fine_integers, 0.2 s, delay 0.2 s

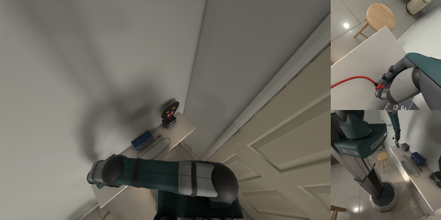R 129 562 48, 44 -29 -85, -56 66 -51, 9, tips 15 33 124, 21 55 126, 4 58 125. Base. Camera 13 174 1029, 59 0 -81, 1 -100 0
12894,56162,4810,-10018,25626,-6370,869,1512,3281,12441,2062,5546,12596,406,5754,12481,0,0,0

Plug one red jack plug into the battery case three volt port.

13636,56532,4730,-9657,25789,-6063,0,1621,4408,12132,2006,4735,12301,422,5394,12320,24,0,0
